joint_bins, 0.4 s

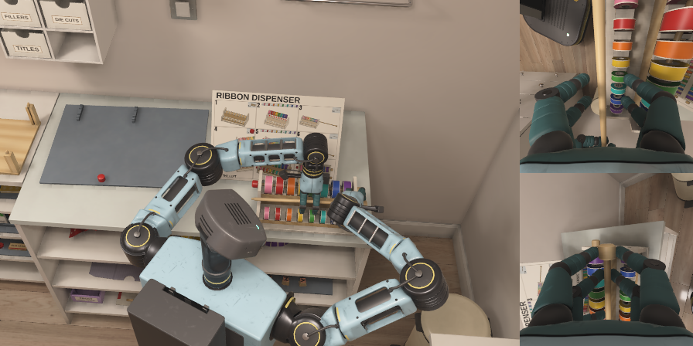R joints 130 47 -125 122 -116 60 64, 550 -166 162, 70 1 -71, -68 -32 -67, 18, tips 18 -16 132, 19 18 133, -19 9 131, -19 -8 131. L joints 99 3 -85 65 -81 99 88, 493 -39 148, -6 -3 -100, 90 42 -7, 45, tips 19 31 131, 19 -30 131, -19 -30 131, -19 30 131. Torso joints 569. Base. Camera -501 -384 1544, 57 29 -77, 48 -88 2

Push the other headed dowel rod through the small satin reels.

116 168 138 101 133 127 63 8 128 128 128 128 128 128 128 128 128 128 128 128 128 128 128 128 128 128 128 103 128 128 128 128 128 128 128 128 128 128 128 128 129 128 128 128
